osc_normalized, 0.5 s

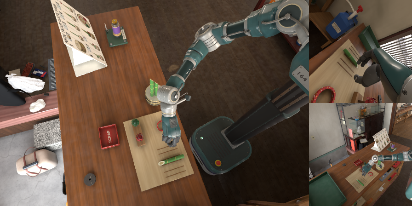R 489 -122 101, 33 9 -94, 6 99 12, 32, tips 14 23 124, 24 70 126, 6 71 125, -10 40 66, -21 40 59. Base. Camera 655 35 968, -21 -36 -91, -88 48 1

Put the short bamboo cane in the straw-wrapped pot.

[0.242, 0.346, -0.179, -0.050, 0.546, -0.105, 0.33, 0.000, 0.000, 0.000, 0.000, 0.000, 0.000, 0.000, 0.000, 0.000, 0.000, 0.000, 0.000, 0.000, 0.000, 0.000, 0.000, 0.000, 0.000]
